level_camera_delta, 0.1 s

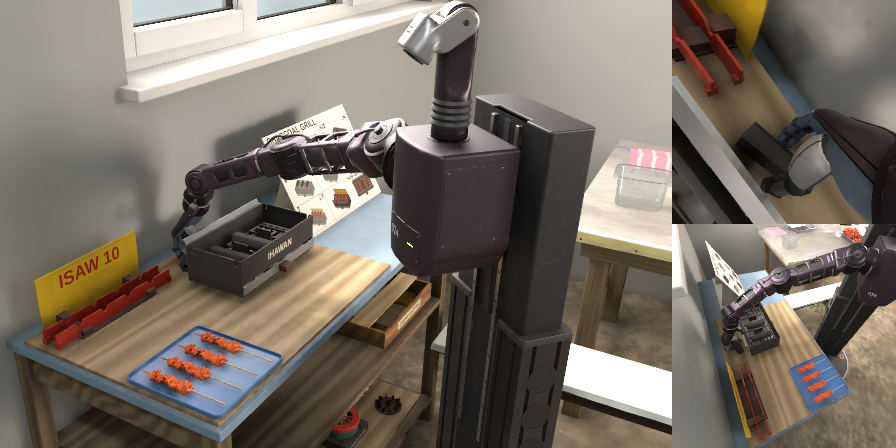R -340 813 1585, 34 94 -10, -90 35 24, 47, tips 12 9 105, 20 68 105, 6 69 105, -9 33 56, -18 33 49. Base. Camera 844, 1 41 91, 100 -2 0

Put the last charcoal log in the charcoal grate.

R500501500500500500478t500510500i500488500m500488500r500500500l501499501 B500500500
